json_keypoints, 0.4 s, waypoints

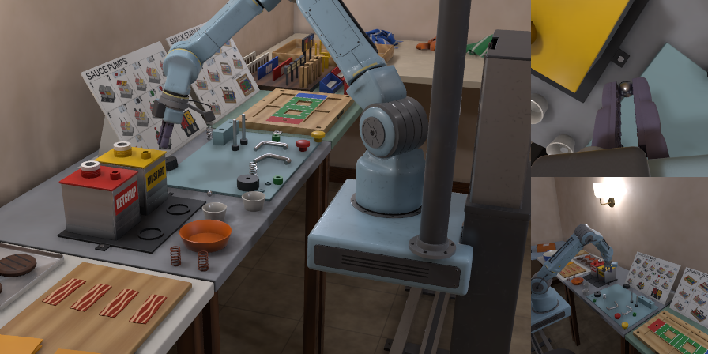R 598 19 128, 22 21 -95, 71 -71 0, 11. Base. Camera -178 1432 688, 32 -87 -38, -94 -34 -1
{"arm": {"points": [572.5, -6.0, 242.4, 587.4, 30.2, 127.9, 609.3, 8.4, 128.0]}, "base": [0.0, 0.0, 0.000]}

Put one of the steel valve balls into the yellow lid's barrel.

{"arm": {"points": [603.7, 63.3, 284.0, 633.6, 86.5, 169.7, 641.7, 68.2, 169.9]}, "base": [0.0, -0.2, 0.000]}
